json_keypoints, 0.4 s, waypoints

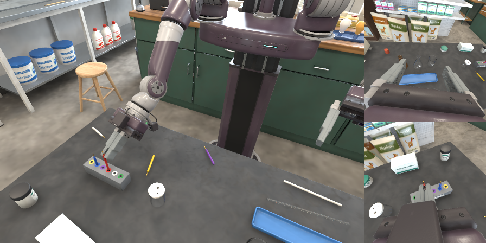R 686 -220 95, 81 -17 -56, -21 -98 0, 5. L 560 294 249, 85 -17 -49, -22 -98 -4, 94. Camera 941 133 542, -68 -34 -65, -46 89 1
{"right": {"points": [588.2, -199.4, 161.8, 688.1, -208.2, 94.7, 682.9, -232.4, 94.8]}, "left": {"points": [458.1, 314.3, 308.3, 548.0, 238.2, 246.9, 572.6, 349.5, 251.0]}}

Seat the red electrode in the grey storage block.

{"right": {"points": [588.8, -199.8, 154.5, 688.1, -211.0, 87.4, 683.9, -230.5, 87.5]}, "left": {"points": [458.1, 314.4, 308.2, 548.0, 238.4, 246.8, 572.7, 349.6, 250.9]}}
